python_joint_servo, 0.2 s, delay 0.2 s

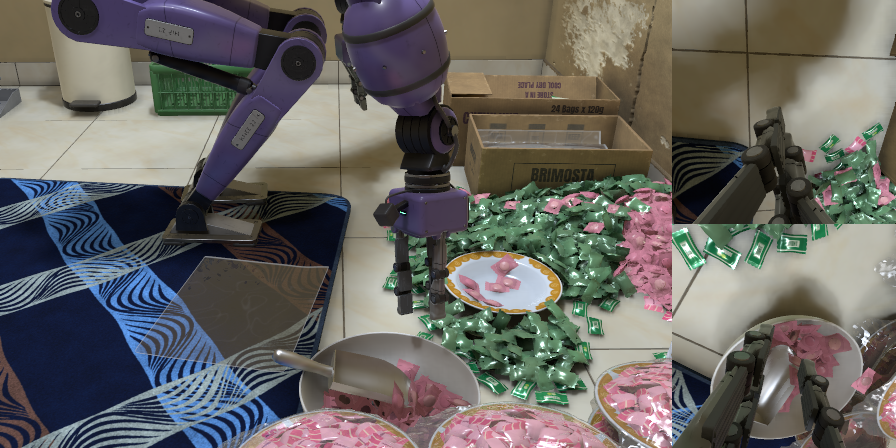R joints 50 91 -69 85 53 -28 20, 411 -614 179, 4 -27 -96, 42 -87 26, 32. L joints 99 69 -127 129 12 -58 -133, 341 220 216, 9 2 -100, 96 25 9, 0. Torso joints 18. Camera 276 -1444 745, 0 88 -47, 100 0 0
right.servo_j([0.870, 1.584, -1.205, 1.487, 0.928, -0.484, 0.343])
right.gripper.move(0.032)
left.servo_j([1.732, 1.199, -2.218, 2.253, 0.207, -1.008, -2.328])
left.gripper.move(0.000)
torso.move(0.018)

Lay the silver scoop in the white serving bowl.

right.servo_j([0.782, 1.557, -1.130, 1.556, 0.822, -0.549, 0.746])
left.servo_j([1.731, 1.198, -2.218, 2.251, 0.207, -1.007, -2.328])
torso.move(0.019)
